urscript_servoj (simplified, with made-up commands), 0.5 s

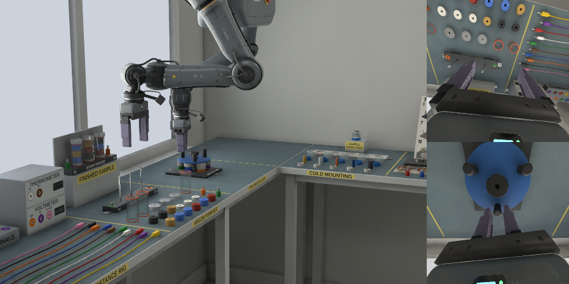R joints 20 39 -59 85 -57 -44 96, 340 -240 97, 0 0 -100, -18 98 0, 27. L joints -34 -8 16 130 29 -95 -46, 200 350 247, 0 0 -100, 0 100 0, 94. Torso joints 708. Base. Camera -930 2206 662, 41 -89 -19, -91 -42 -1
right: servoj([0.3534, 0.6882, -1.0271, 1.4817, -0.9916, -0.7665, 1.6810])
right: rq_move(183)
left: servoj([-0.6001, -0.1352, 0.2737, 2.2646, 0.5078, -1.6645, -0.8072])
left: rq_move(0)
set_torso([0.708])
set_base([0.000, 0.000, 0.0000])

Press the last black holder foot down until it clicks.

right: servoj([0.2377, 0.8486, -1.0072, 1.6910, -0.9613, -0.7732, 1.7248])
set_base([0.000, 0.000, 0.0001])
